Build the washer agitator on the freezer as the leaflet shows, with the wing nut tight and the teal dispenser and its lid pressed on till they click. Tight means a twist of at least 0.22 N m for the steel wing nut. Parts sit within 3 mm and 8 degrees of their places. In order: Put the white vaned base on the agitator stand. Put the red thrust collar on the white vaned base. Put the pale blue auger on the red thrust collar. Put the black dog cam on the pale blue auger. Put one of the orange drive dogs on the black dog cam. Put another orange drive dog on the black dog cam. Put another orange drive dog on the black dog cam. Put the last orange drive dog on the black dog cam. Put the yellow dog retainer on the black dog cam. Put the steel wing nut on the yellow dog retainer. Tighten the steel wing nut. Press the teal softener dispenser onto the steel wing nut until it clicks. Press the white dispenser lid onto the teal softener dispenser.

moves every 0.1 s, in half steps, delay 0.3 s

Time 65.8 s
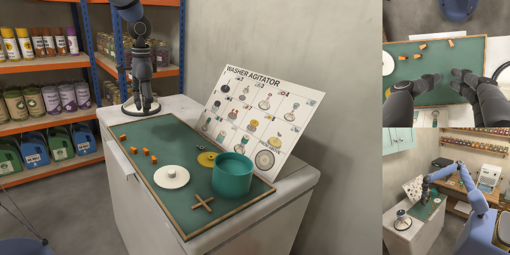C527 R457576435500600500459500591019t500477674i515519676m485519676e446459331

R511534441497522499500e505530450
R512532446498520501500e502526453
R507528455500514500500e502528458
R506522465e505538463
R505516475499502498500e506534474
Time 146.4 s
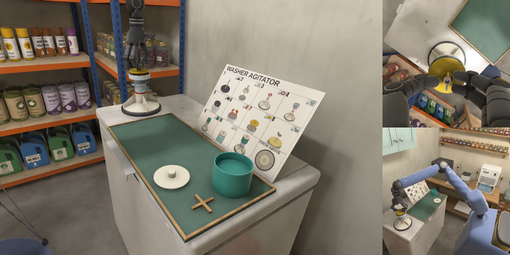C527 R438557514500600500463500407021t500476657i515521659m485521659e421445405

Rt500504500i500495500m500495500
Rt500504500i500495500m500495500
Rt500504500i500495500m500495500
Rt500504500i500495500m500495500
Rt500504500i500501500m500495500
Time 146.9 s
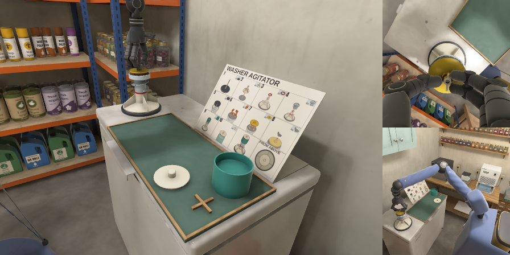C527 R439557514500600500463500407013t500481659i515516660m485516660e421445405

Rt500503498i500497498m500497498
Rt500511492i500490494m500491494
Rt500518487i500483490m500485490
Rt500519486i500482490m500483489
R497496499500506500500t500519487i500482490m500482489
R497496499500538500500i500482490
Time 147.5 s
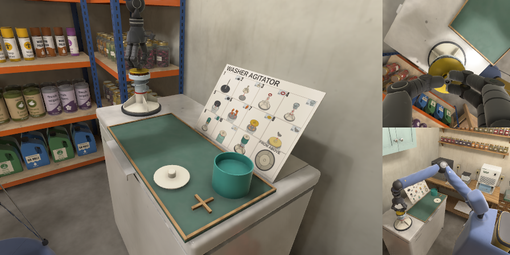C527 R439557514500600500463500407004t500485658i515513659m485512660e421445405

R497496499500572500500
R499496498498586501500
R499496498498590501500e518530508
R497496499498590501500
R499496498498588501500
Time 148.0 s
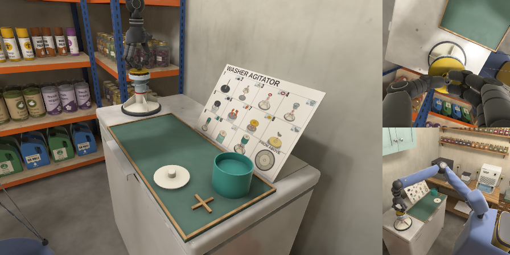C527 R439557514500600501432501427003t500486657i515512659m485512660e425449404

R499496498498572501500e500506509
R497496499498556501500e481480508
R497496499498552501500e481482508
R497496499500550500500e486486508
R497498499500548500500m500479488e489490506
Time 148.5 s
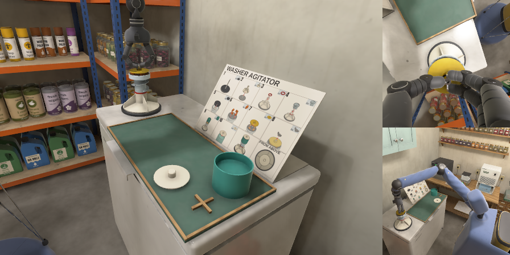C527 R439557513500600500400500495003t500486657i515511659m485513660e429454404

R497498499498548501500
R497498499498548501500
R498498501498548501500e505510504
R500498500500530500500i500486491m500477486
hold
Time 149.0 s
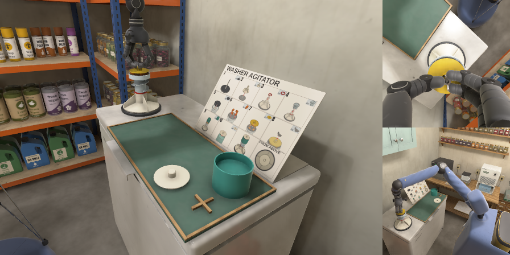C527 R439557513500600500409501541003t500486658i515509659m485515661e425450404

R500498500499504503500
hold
hold
R500498500500514500500
R500498500500526500500e501506506
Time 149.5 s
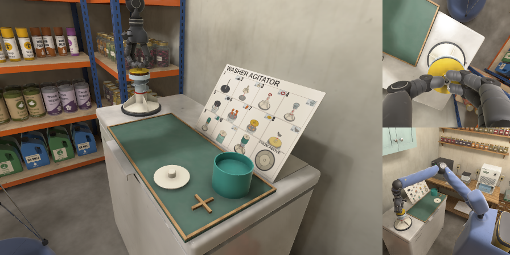C527 R438557513500600500417500556003t500486658i515508659m485515661e426451404

R500498500498528501500e493496508
R500498500498526501500e489492508
R500498500498518501500
Rt500519488i500489492m500475485
R500500500501504502500
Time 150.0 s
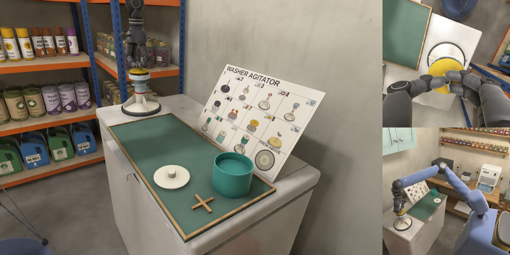C527 R438557513500600500427501568003t500486658i515508659m485516661e426450404

hold
hold
R500496500t500515491i500492494m500480488
R500494500t500505497i500497498m500492497
Rt500499500i500501500m500500501
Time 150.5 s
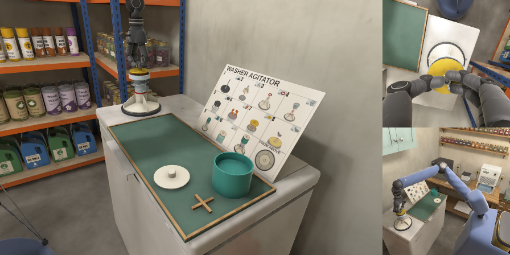C527 R438557513500600500430500571003t500486658i515507659m485516661e425449404

Rt500498500i500503500m500501500
R501496502t500496500i500504500m500502499
Rt500495500i500505500m500503499
Rt500492501i500512501m500506498
Ri500513501m500506497
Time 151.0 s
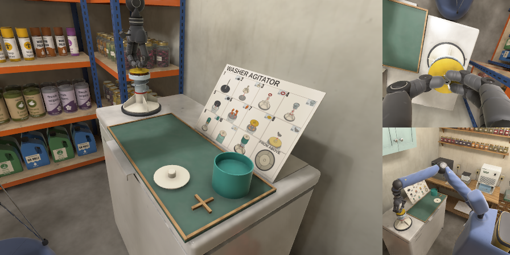C527 R438556512500600500431500572007t500484658i515509659m485520663e425449404

Ri500509501m500504498
Rm500499499
Rm500497500
hold
hold
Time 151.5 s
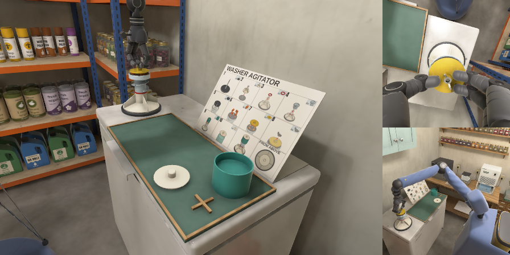C527 R439556513499600500431500572025t500476659i515522660m485526660e425449404

R496472500t500492500i500509500m500508501e485486506
R498444496t500486504i500517508m500516508
R511432478t500483513i500523518m500522518
R526440456t500474517i500521515m500520515
R542460434t500472512i500521508m500521508
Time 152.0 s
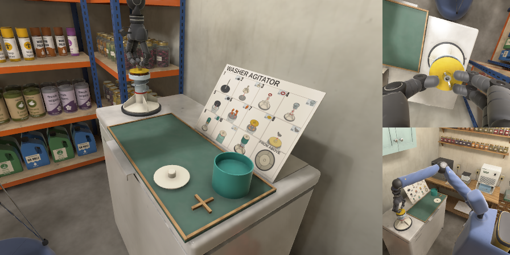C527 R439552513499600500431500572031t500472659i515526660m485527660e424447404

R552480420t500471506i500527503m500527503e519486438
R555494413t500481501e522490431
R554500414
R554504414t500496500m500505500
R554510414
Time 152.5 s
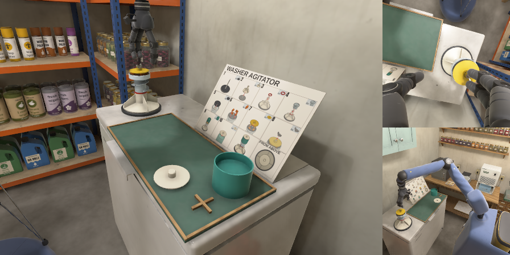C527 R450541496499600500431499572108t500433677i515564678m485563678e424440390

R554512414t500499500e522506436
R553512417499500498500e517504439
R552514415e517508439
R552516415
R554516416
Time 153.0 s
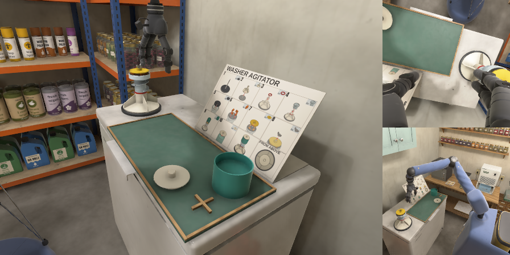C527 R466544471499600500431499572123t500426677i515572678m485572678e432440368

R554520416
R552520415e512514446
R550520416e509512450
R551520418e512518450
R553522417e513520452
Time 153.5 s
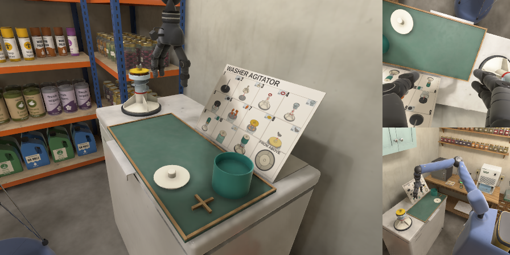C527 R481550447499600500431499572123t500426677i515572678m485572678e436443349

R553522417
R553522417
R551524418
R550526416e507520462
R552526415e510524463
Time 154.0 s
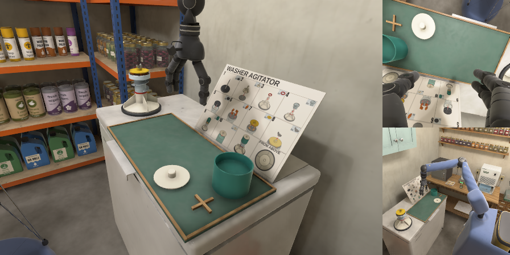C527 R497557423499600501431499572123t500426677i515572678m485572678e438447333

R552524420e521546455
R551528418e521550455
R552530415
R551528418
R550530420
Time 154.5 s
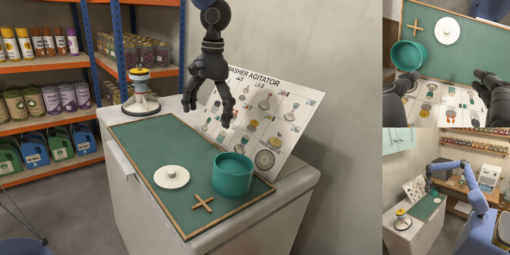C527 R512565400499600501431499572123t500426677i515572678m485572678e441455319

R545530428e514540476
R540528435e516546475
R529522453e514538483
R516518471
R503506489
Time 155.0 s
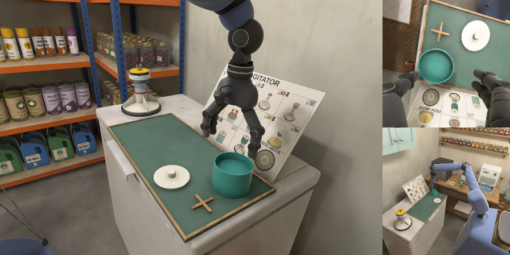C527 R526574378499600501431499572123t500426677i515572678m485572678e444465308

hold
hold
R498496501499500498500
hold
R496500500
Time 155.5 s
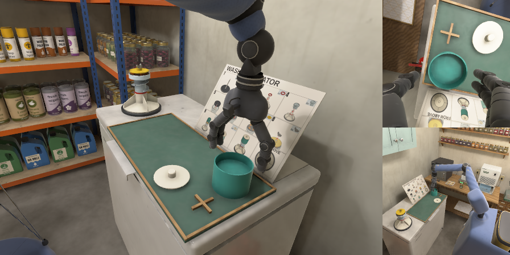C527 R530578372499600500431499572123t500426677i515572678m485572678e445469305

R491508500
R488518499
R491528500
R494532501
R496534502e514532501
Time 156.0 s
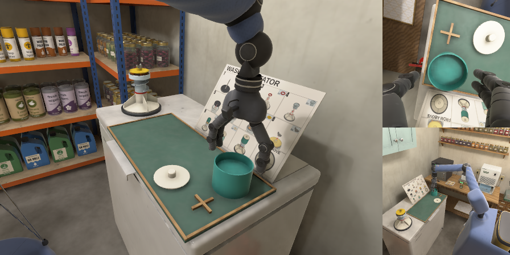C527 R529580372500600500431500572123t500426677i515572678m485572678e445470304

R496530502t500504500i500497500m500496500e516542496
R497520499t500505500m500497500e513536495
R497508499t500517501i500488501m500488501
Rt500502500i500498500m500498500
R496498502t500512501i500490501m500489501
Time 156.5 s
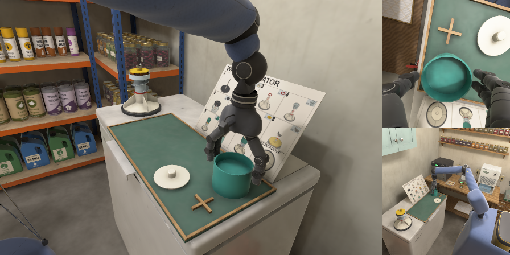C527 R529589372500600500431500572120t500428677i515571678m485571678e447477303

Rt500517500i500485500m500485500
Rt500531497i500475499m500475499
Rt500536495i500472498m500470498
hold
Rt500539493i500469497m500466497
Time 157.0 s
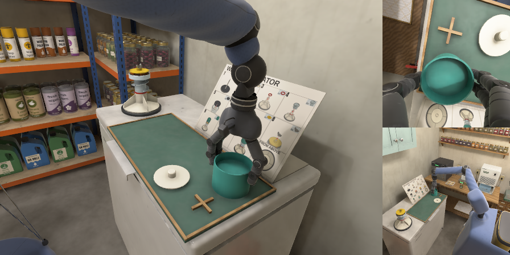C527 R529590372500600500431500572099t500439678i515561679m485562679e448478302

Rm500466496
hold
R496492502
R496468505
R491442512
R476426531
R461422553e493462529
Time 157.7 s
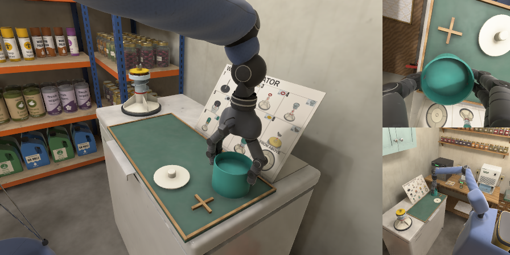C527 R529589372500600500431500572097t500441677i515560679m485561678e448478302

R453426569
R451436574
R447444579
R445448580e500472546
R445448582e491454555
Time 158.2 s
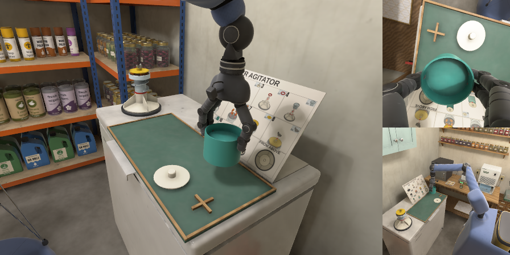C527 R520570385501600500431500572097t500441677i515560679m485561678e445469306

R444450585e487448560
R443454583e492462557
R445458582e496476552
R446460581e496476555
R444460585e482458564
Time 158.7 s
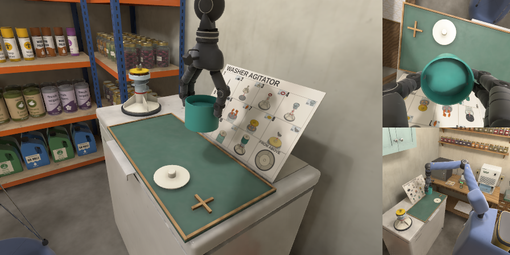C527 R506557407500600499431501572097t500441677i515560679m485561678e442457318

R440460587e479458566
R439462585e488474561
R444464585e494484560
R444466585e493486563
R442468586e488484566
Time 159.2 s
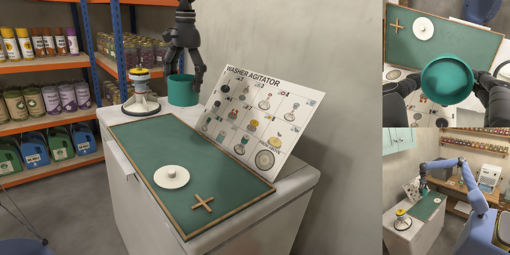C527 R491547431500600499431501572097t500441677i515560679m485561678e437446334

R440468587e473468572
R438466588e469468574
R440468587e479482570
R444474585501500502500e484492570
R442476586e483496573
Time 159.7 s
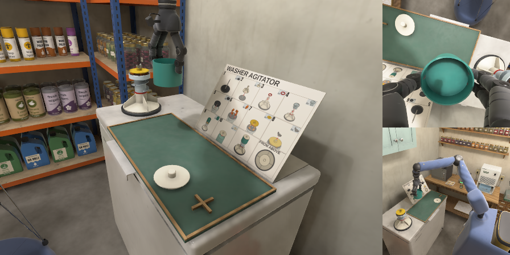C527 R475538455500600499431501572097t500440677i515560679m485561678e432438352

R440476587e483498573
R439476590e479498575
R439478590e465488578
R437482589e453484580
R438486588e459494579
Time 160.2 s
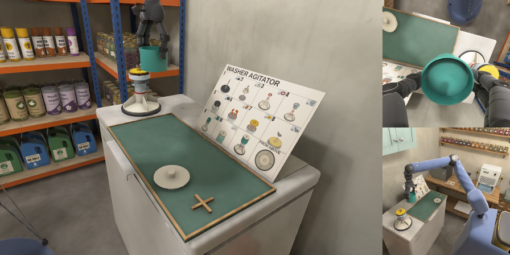C527 R460532480500600499431501572097t500440677i515560679m485561678e425434372

R441492589e470508580
R445504582e479516575
R450520572e488524566
R469544544e510534540
R484560518e529538516
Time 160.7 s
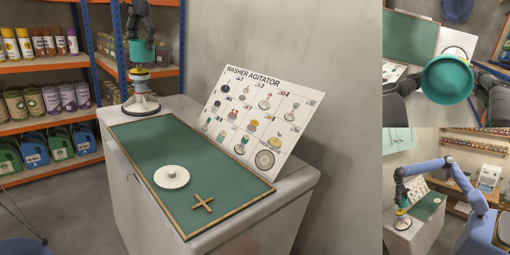C527 R444529505500600499431501572097t500440677i515560679m485561678e413431395

R494554501e531534503
R497538499e523524501
R497518499e513516502
R496504500e506508503
hold
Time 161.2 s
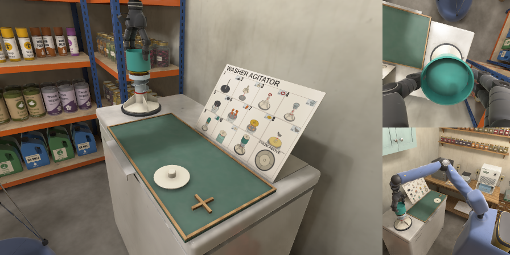C527 R438542513500600499431501572097t500440677i515560679m485561678e415438404

hold
hold
hold
R497502499
R497508499
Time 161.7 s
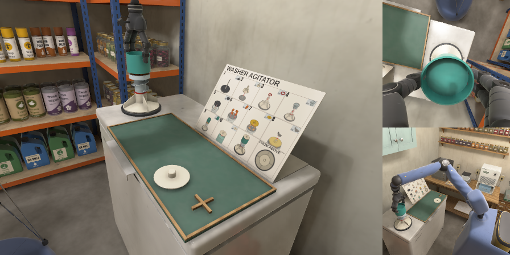C527 R438544513500600500431500572097t500440677i515560679m485561678e417439404

R497510499
R497508499
R497508499
R496508502
R496508502
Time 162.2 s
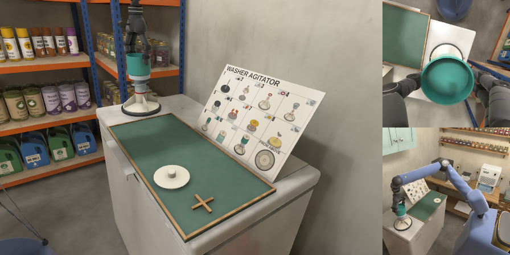C527 R438546512500600500431500572097t500440677i515560679m485561678e418440403

R496508500
R497508499
R497512499
R497516499
R497520499
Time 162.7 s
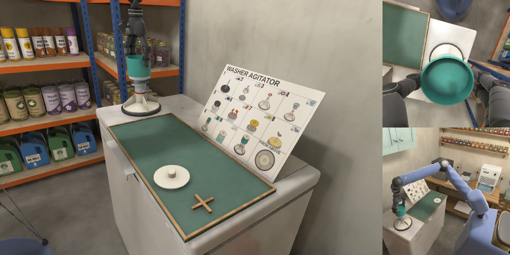C527 R438548512500600500431500572097t500441677i515560679m485561678e419441404

hold
hold
R496512500
R497508499
R497502499
